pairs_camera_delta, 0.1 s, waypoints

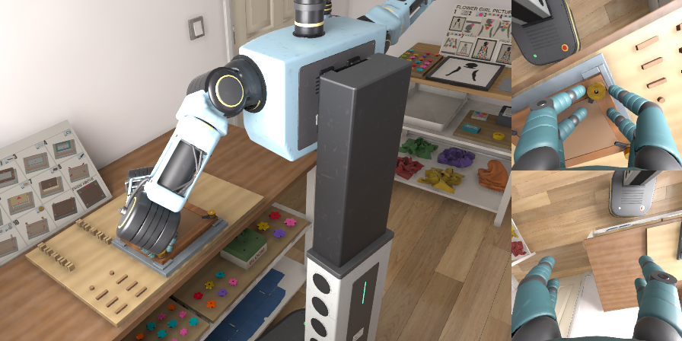R 209 -374 1425, 4 84 55, -75 38 -53, 112, tips 19 -66 131, 19 66 131, -19 66 131, -19 -66 131. L -267 209 1206, 4 83 55, -89 28 -36, 30, tips 19 23 131, 19 -23 131, -19 -22 131, -19 23 131. Base. Camera 904, -4 -83 -55

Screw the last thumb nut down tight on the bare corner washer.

R: position x=+0 y=+0 z=+0 rotation rx=+0.1 ry=+0.0 rz=+0.0 thumb thumb_x=+0 thumb_y=+0 thumb_z=+0 index index_x=+0 index_y=+0 index_z=+0 middle middle_x=+0 middle_y=+0 middle_z=+0 ring ring_x=+0 ring_y=+0 ring_z=+0 | L: position x=-7 y=+5 z=-6 rotation rx=-1.4 ry=-28.8 rz=-19.0 grip=-1 thumb thumb_x=+0 thumb_y=+0 thumb_z=+0 index index_x=+0 index_y=+0 index_z=+0 middle middle_x=+0 middle_y=+0 middle_z=+0 ring ring_x=+0 ring_y=+0 ring_z=+0 | base forward=+0 left=+0 turn_left=+0.1
